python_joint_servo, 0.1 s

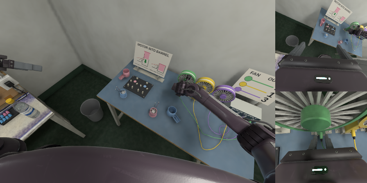R joints 42 32 -62 72 -27 -56 104, 644 -225 64, 55 -24 -80, -40 -92 0, 26. L joints 46 135 -55 117 -28 45 -72, 381 470 435, 56 -39 -73, -22 -92 32, 110. Torso joints 841. Base. Camera 126 13 740, 56 9 -82, 15 -99 0
right.servo_j([0.737, 0.557, -1.089, 1.256, -0.476, -0.981, 1.808])
right.gripper.move(0.026)
left.servo_j([0.811, 2.348, -0.965, 2.044, -0.491, 0.787, -1.261])
left.gripper.move(0.110)
torso.move(0.841)
base.move(0.000, 0.000, 0.000)

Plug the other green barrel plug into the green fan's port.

right.servo_j([0.704, 0.598, -1.074, 1.395, -0.491, -1.088, 1.846])
left.servo_j([0.812, 2.349, -0.967, 2.045, -0.490, 0.788, -1.262])
